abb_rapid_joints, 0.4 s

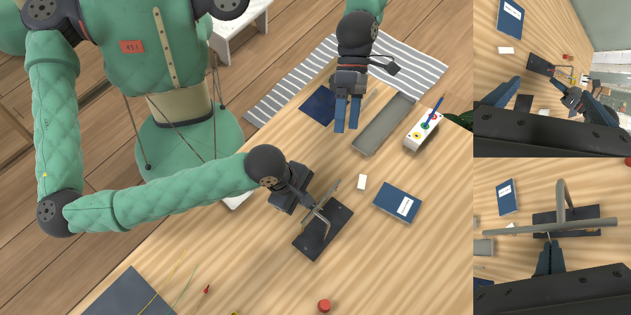R joints 77 4 -74 97 -110 77 45, 679 343 83, 14 48 -86, 71 -66 -25, 2. L joints 30 119 -29 140 -97 26 -78, 560 452 212, 73 -23 -64, 45 -54 71, 110. Torso joints 458. Camera 1023 169 974, -49 2 -87, 17 98 -7
T_ROB_R: MoveAbsJ [76.7,3.8,-73.6,96.6,-110.3,77.1,45.2], vmax, fine, tool0;
T_ROB_R: g_MoveTo 1.7;
T_ROB_L: MoveAbsJ [29.6,119.5,-29.1,140.0,-97.4,26.5,-78.4], vmax, fine, tool0;
T_ROB_L: g_MoveTo 110.0;
Set_torso [458.4];

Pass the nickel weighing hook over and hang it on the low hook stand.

T_ROB_R: MoveAbsJ [75.8,5.6,-75.3,100.9,-119.1,72.4,46.5], vmax, fine, tool0;
T_ROB_R: g_MoveTo 3.3;
